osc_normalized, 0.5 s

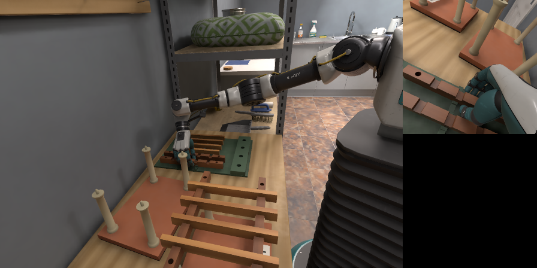R 329 -622 36, -13 22 -97, 86 52 0, 26, tips 15 26 125, 21 67 125, 4 67 125, -12 68 122, -27 70 109. Base. Camera 794 4 583, -57 -67 -47, -73 68 -9

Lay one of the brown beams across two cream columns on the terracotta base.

[0.000, 0.000, 0.000, 0.000, 0.000, 0.000, 1.00, -0.001, 0.044, -0.004, 0.000, -0.051, -0.003, 0.000, -0.059, -0.003, 0.000, -0.058, 0.000, -0.002, -0.069, 0.001, 0.000, 0.000, 0.000]
